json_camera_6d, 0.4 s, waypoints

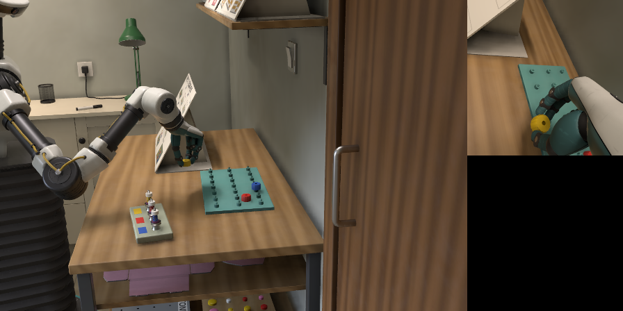R -141 15 1579, 3 95 31, 60 -26 75, 21, tips 16 28 124, 24 63 125, 7 64 125, -10 43 56, -22 42 51. Base. Camera 594, -3 -95 -30
{"arm": {"position": [-0.141, 0.015, 1.579], "rotation": [-0.798, -0.162, 0.581, 0.602, -0.262, 0.754], "gripper": 0.021, "thumb": [0.016, 0.028, 0.124], "index": [0.024, 0.063, 0.125], "middle": [0.007, 0.064, 0.125], "ring": [-0.010, 0.043, 0.056], "little": [-0.022, 0.042, 0.051]}, "base": [0.000, 0.000, 0.000]}

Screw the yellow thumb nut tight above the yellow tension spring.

{"arm": {"position": [-0.141, 0.014, 1.580], "rotation": [-0.797, -0.164, 0.581, 0.603, -0.263, 0.754], "gripper": 0.006, "thumb": [0.016, 0.038, 0.121], "index": [0.023, 0.058, 0.124], "middle": [0.006, 0.058, 0.123], "ring": [-0.010, 0.043, 0.056], "little": [-0.021, 0.042, 0.051]}, "base": [0.008, 0.026, -0.215]}
